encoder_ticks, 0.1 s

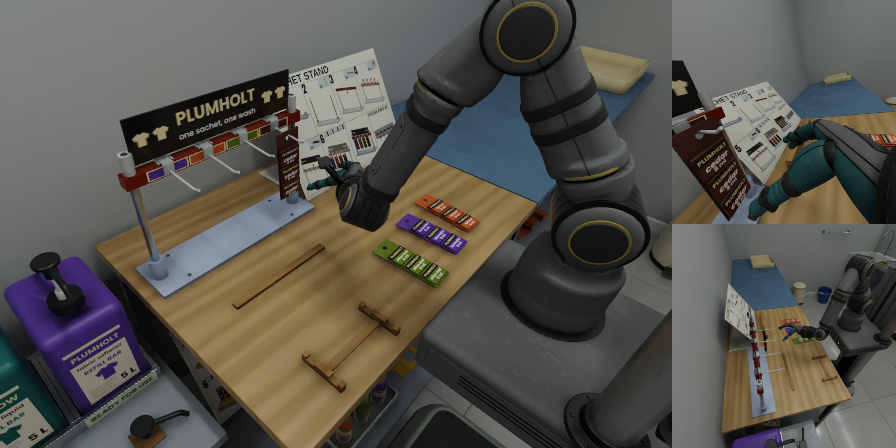R joints -19 28 5 129 74 -64 46, 508 19 175, 88 -1 -47, 1 -100 5, 81, tips 13 -8 104, 17 86 105, 4 86 105. Torso joints 587. Base. Camera 35 549 628, 50 -60 -63, -74 -67 4
1829,2372,2110,3520,2886,1319,2572,81,13,-8,104,17,86,105,4,86,105,587,0,0,2048

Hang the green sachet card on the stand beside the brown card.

1856,2279,2126,3575,2998,1411,2395,80,13,-7,105,17,86,105,4,87,105,587,0,0,2048
